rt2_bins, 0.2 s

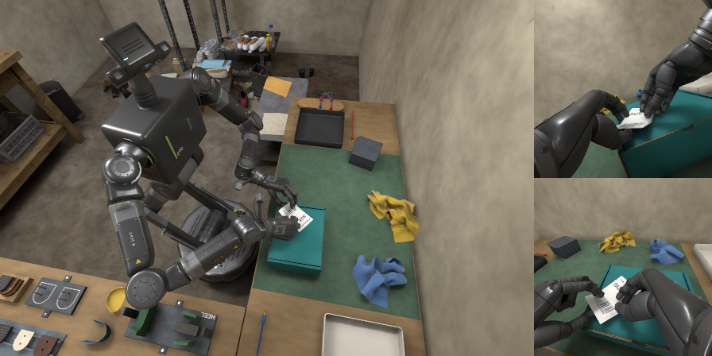R 482 -73 104, -5 64 -77, 100 7 0, 3, tips 15 38 125, 21 56 125, 4 56 125, -12 52 120, -26 57 109. L 462 -18 99, 60 -33 -73, -79 -14 -59, 20, tips 16 -31 123, 24 -66 125, 6 -66 125, -10 -40 66, -21 -39 59. Base. Camera 596 -494 981, -24 53 -81, 94 34 -5

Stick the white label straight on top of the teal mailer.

0 147 132 129 128 128 128 247 128 128 128 128 128 128 128 128 128 128 129 129 128 128 128 128 128 128 128 128 128 173 128 129 128 128 128 128 128 128 128 128 128 128 128 128 128 128 128 128
